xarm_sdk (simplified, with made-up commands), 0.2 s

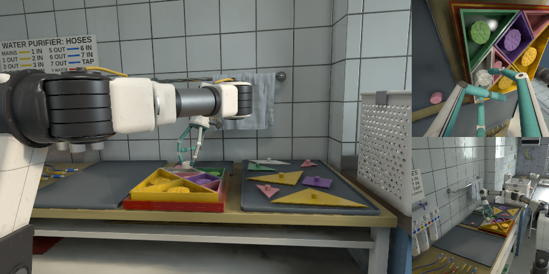R 590 -275 77, -30 23 -93, -74 55 38, 60, tips 0 53 155, 24 14 200, -23 16 200. Base. Camera -361 -464 324, 98 13 -15, 12 -99 -4
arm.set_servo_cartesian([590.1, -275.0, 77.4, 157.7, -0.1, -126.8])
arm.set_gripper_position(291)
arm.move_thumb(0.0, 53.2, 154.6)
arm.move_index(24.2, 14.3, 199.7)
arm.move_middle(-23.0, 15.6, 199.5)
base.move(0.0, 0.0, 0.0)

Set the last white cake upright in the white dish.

arm.set_servo_cartesian([588.9, -276.8, 65.2, 157.7, -0.2, -126.8])
arm.set_gripper_position(219)
arm.move_thumb(0.0, 52.9, 154.8)
arm.move_index(16.8, 13.4, 198.2)
arm.move_middle(-16.0, 14.6, 198.0)
base.move(0.0, -0.1, 0.0)
